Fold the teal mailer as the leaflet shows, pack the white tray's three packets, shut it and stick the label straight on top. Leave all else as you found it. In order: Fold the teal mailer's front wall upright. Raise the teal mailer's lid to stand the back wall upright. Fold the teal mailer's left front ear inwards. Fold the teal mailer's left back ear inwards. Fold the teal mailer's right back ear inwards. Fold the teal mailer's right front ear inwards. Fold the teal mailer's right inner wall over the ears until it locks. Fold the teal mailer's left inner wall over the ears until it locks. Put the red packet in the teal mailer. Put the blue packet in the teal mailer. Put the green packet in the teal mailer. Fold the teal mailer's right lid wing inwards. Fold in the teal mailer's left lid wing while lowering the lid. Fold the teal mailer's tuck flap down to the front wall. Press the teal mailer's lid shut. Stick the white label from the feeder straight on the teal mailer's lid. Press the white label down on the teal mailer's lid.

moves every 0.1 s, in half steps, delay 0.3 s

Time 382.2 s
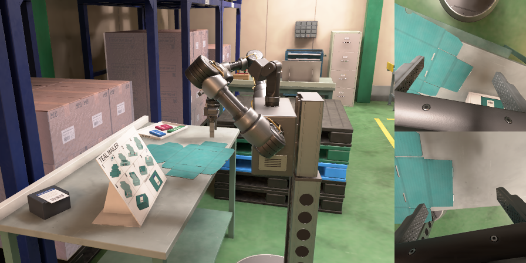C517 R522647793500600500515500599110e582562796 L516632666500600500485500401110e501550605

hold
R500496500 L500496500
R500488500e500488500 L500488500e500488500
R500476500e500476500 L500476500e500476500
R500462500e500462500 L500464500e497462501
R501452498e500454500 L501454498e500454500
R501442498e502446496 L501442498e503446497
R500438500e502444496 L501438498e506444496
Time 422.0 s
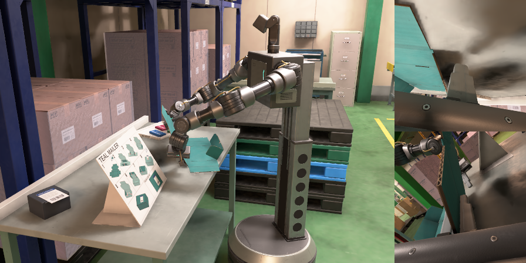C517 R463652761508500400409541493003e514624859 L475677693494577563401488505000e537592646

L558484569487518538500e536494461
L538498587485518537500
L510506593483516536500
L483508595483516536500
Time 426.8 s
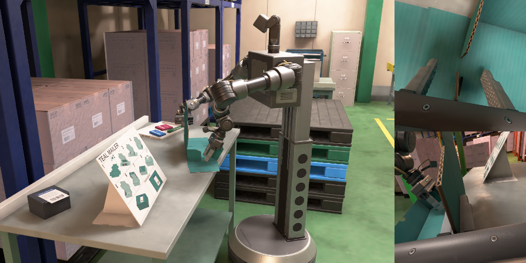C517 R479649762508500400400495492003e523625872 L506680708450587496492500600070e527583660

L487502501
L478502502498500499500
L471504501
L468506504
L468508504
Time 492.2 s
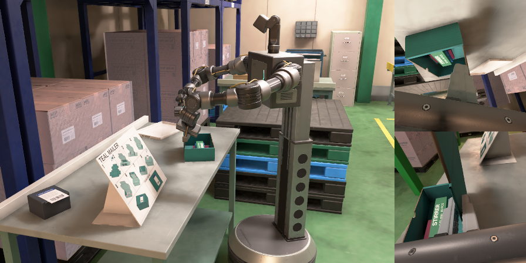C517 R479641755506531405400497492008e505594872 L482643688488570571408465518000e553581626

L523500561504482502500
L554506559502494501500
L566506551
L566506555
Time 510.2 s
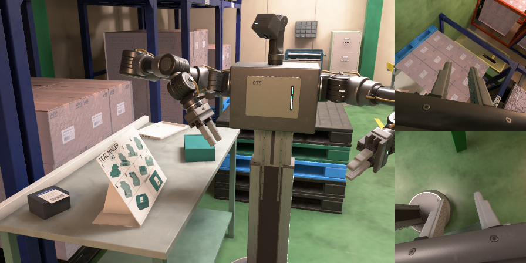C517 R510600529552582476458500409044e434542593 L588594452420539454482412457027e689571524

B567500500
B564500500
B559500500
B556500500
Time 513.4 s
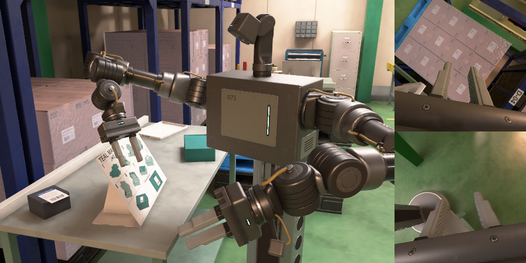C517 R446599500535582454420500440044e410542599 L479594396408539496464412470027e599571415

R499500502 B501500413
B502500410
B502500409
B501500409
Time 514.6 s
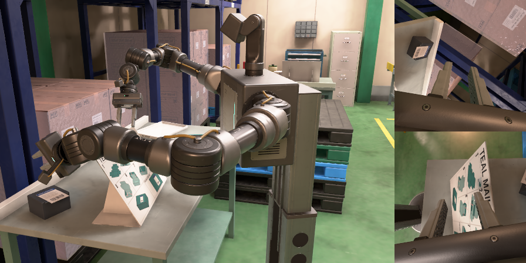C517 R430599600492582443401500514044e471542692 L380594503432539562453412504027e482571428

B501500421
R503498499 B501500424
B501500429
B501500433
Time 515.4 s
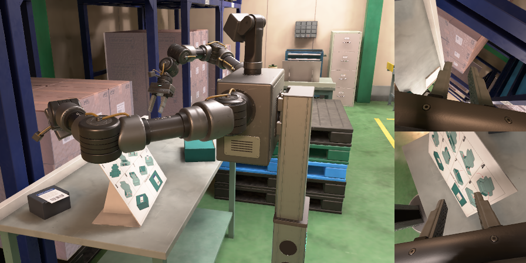C517 R453599649470582451415500552044e531542717 L368594580462539584459412522027e430571473

R499500497 B501500458
L499500497 B500500463
B500500469
B500500474
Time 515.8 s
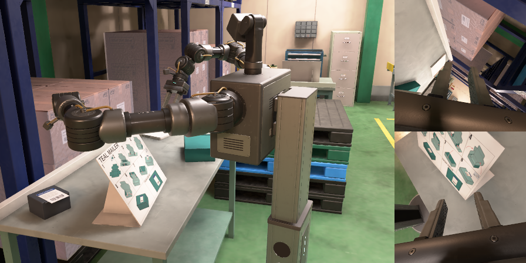C517 R466599663463582456423500564044e552542720 L372594608475539589463412528027e417571492

B501500481
L499500497 B500500486
R496500498 L498500495 B500500493
hold
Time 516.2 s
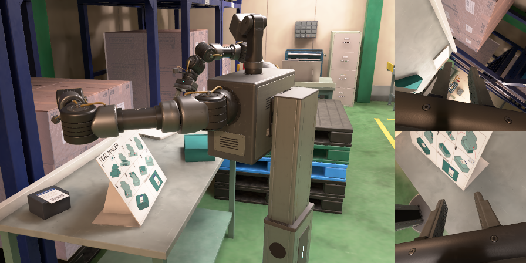C517 R475599671459582460430500571044e563542720 L376594624483539591465412531027e412571503

hold
hold
R502500501
L501500503
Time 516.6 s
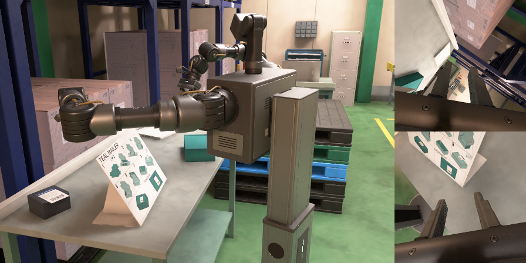C517 R476599672459582460431500572044e565542719 L377594626485539591466412532027e411571504

hold
R500500500500498500500
hold
hold
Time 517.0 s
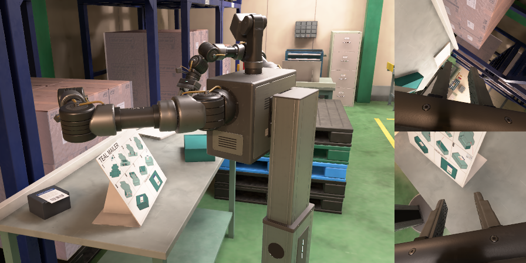C517 R476599672459582460431500572044e565542719 L377594626485539591466412532027e411571504

hold
hold
L495504474
L487510447
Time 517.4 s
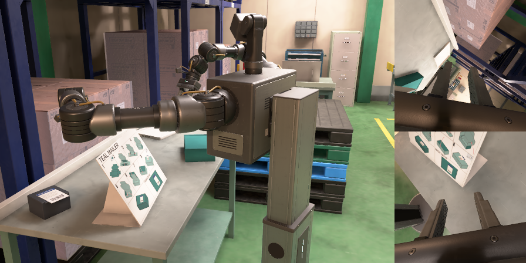C517 R476600672459582460430500571044e565542719 L377594626485539591466412532027e411571504

L476518410500498500500
L472520394
L470522382500498500500
L470522384500498500500
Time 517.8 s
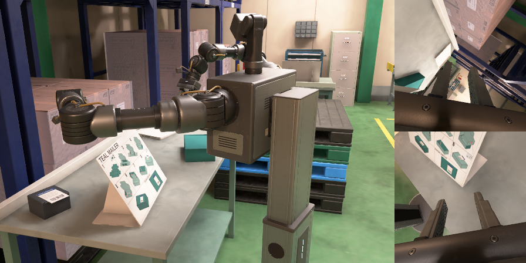C517 R476600672459582460430500571044e565542719 L375595618484539591466412532027e413572498

L470526384
L469528386500498500500
L471532386
L474542390501498498500
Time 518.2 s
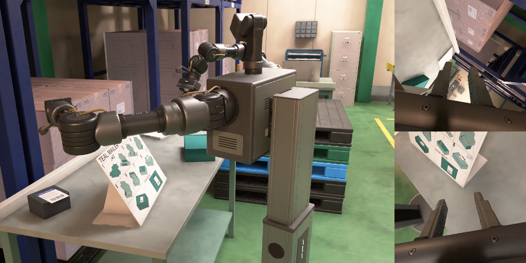C517 R476599672459582460430500571044e565542719 L369600596483539591465412531027e419573482

L479560398
L484578411500498500500
L492598436500498500500e518518477
L501610460e511522489
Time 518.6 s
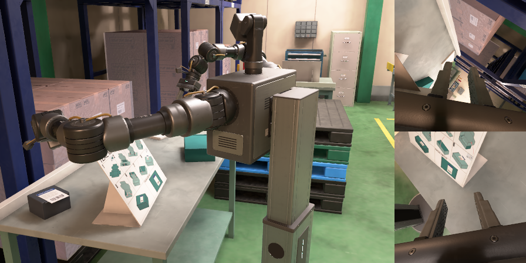C517 R476599672459582460430500571044e565542719 L364609573482538591464412530027e426575471

L509618484500498500500e500530504
L513622501
L515622511500498500500
L517618511
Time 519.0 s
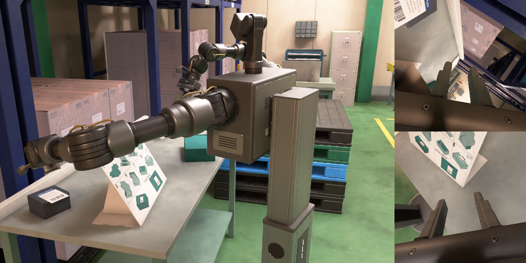C517 R476600672459582460430500571044e565542719 L364630566481538590464412530027e429579468

L517604511500498500500
L513582510
L508548506
L504520502
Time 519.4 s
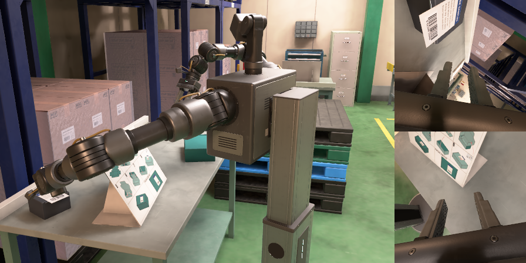C517 R476599672459582460430500571044e565542719 L367649568481538590464412530027e427588473

hold
hold
hold
L500500500
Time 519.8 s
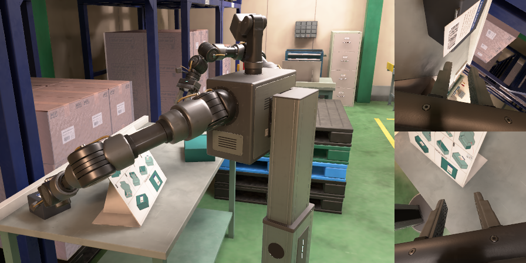C517 R476599672459582460430500571044e565542719 L368655569480538590464412529027e427592475

L499514502
L500538504500498500500
L496554509500496500500
L487550516
L479532520
L476514521
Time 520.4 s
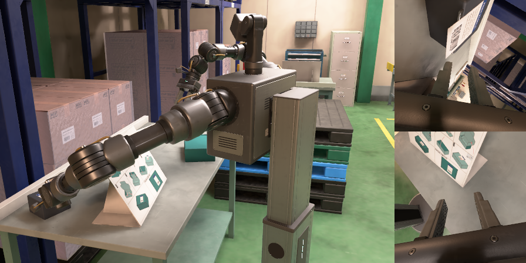C517 R476599672459582460430500571044e565542719 L368660569479538590463412529027e426595477

L481500514500498500473
L490486509
L497484501
L500488500
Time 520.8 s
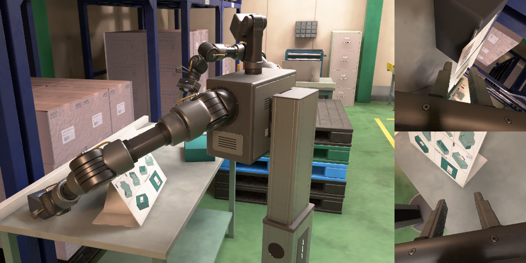C517 R476600672459582460430500571044e565542719 L364665573479538590463412529027e424599482

L500488500
L500478500
L497454501
L497428503e498452480
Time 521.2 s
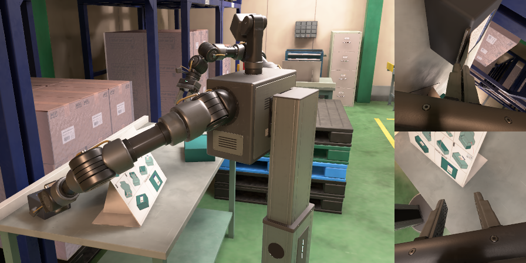C517 R476599672459582460430500571044e565542719 L363662573478538590463412528000e424598482

L497414503
L497416503
L497440503
L497466503
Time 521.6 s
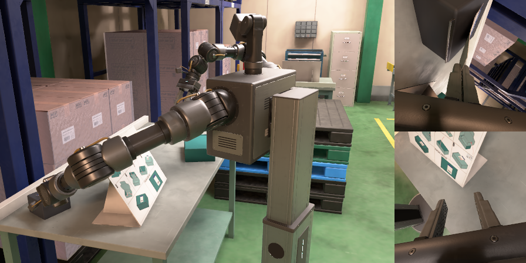C517 R476599672459582460430500571044e565542719 L363651574478538590463412528000e424591478

hold
hold
hold
L501474492500502500500
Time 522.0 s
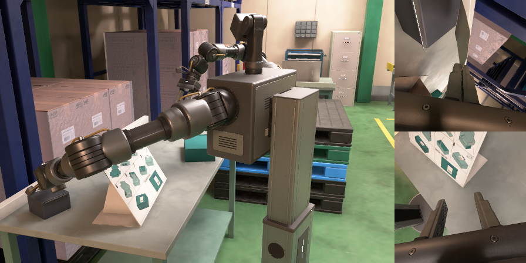C517 R476600672459582460430500571044e565542719 L362643574478538590463412529000e424587476

L498446484
L495410474500502500500
L497396471500504500500
L499382476
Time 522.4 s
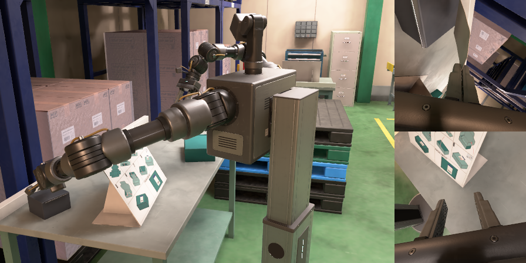C517 R476600672459582460430500571044e565542719 L362641573478538590463412529000e425585475

L504380491500504500500
L511390526500504500500
L519404560500504500500
L526428590498504499500
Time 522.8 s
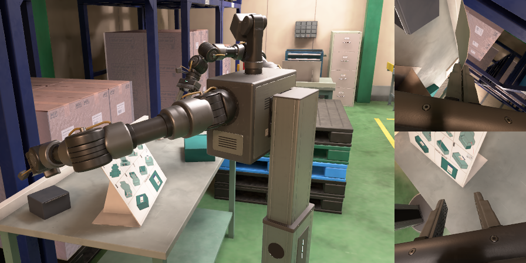C517 R476599672459582460430500571044e565542719 L361621568480538590464412529000e428577469

L528446606498504499500e468486552
L529462614e460486561
L530470616
L530476616500502500500
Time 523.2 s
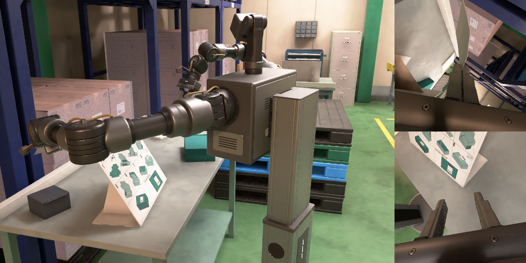C517 R476599672459582460430500571044e565542719 L366603582482539590464412531000e424573474

L531474619
L530478616502502501500
L530478616
L526480599500502500500
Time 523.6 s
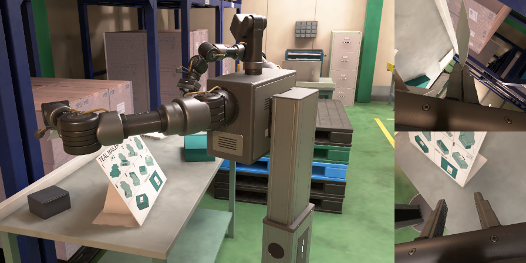C517 R476599672459582460430500571044e565542719 L370599602484539591465412531000e417572488

L523482581
L513490547
hold
hold
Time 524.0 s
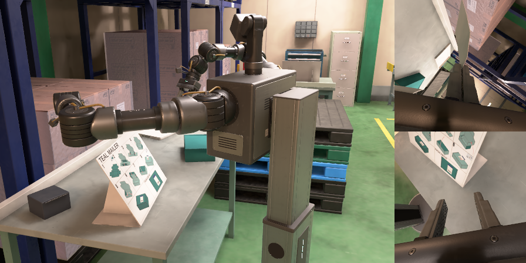C517 R476600672459582460430500571044e565542719 L375595622485539591465412532000e412571502

hold
hold
hold
B500500503
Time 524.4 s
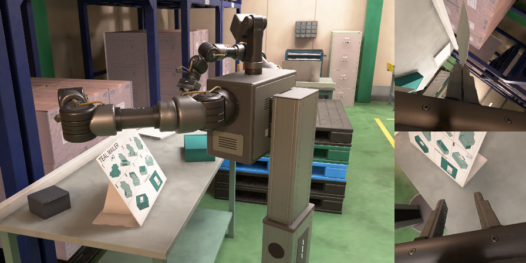C517 R476599672459582460430500571044e565542719 L377594626485539591465412532000e411571505

B500500508
B500500515
B499500522
B499500528
